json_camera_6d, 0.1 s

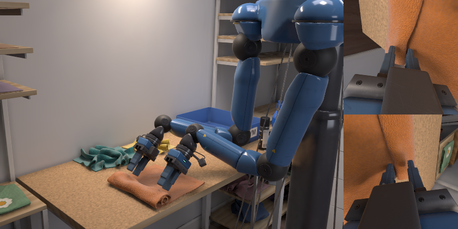R -148 217 1379, -51 80 -31, -49 -57 -67, 30. L -27 250 1262, -51 80 -30, 49 56 66, 26. Base. Camera 615, 1 -97 -26
{"right": {"position": [-0.148, 0.217, 1.379], "rotation": [0.709, 0.190, -0.680, -0.486, -0.567, -0.665], "gripper": 0.030}, "left": {"position": [-0.027, 0.250, 1.262], "rotation": [-0.702, -0.193, 0.686, 0.492, 0.565, 0.662], "gripper": 0.026}, "base": [0.000, 0.000, 0.000]}

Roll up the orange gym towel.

{"right": {"position": [-0.145, 0.203, 1.379], "rotation": [0.709, 0.191, -0.679, -0.528, -0.495, -0.690], "gripper": 0.033}, "left": {"position": [-0.023, 0.236, 1.263], "rotation": [-0.702, -0.194, 0.685, 0.535, 0.492, 0.687], "gripper": 0.034}, "base": [0.000, 0.000, 0.000]}
